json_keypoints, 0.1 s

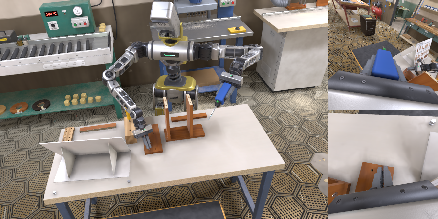R 562 -68 49, 42 37 -83, 66 -75 0, 5. L 501 339 405, 82 -40 -40, -43 -90 1, 42. Base. Camera 1627 316 1194, -76 -19 -62, -19 98 -7
{"right": {"points": [511.5, -112.7, 148.0, 554.3, -58.8, 49.0, 570.5, -77.3, 48.9]}, "left": {"points": [401.8, 386.1, 453.6, 487.5, 310.6, 405.3, 514.1, 366.4, 404.9]}, "base": [0.0, 0.0, 0.000]}

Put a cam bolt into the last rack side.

{"right": {"points": [512.3, -110.6, 147.9, 557.0, -58.6, 48.9, 570.1, -73.7, 48.9]}, "left": {"points": [401.8, 385.9, 454.1, 489.6, 315.0, 405.9, 511.9, 361.7, 405.6]}}
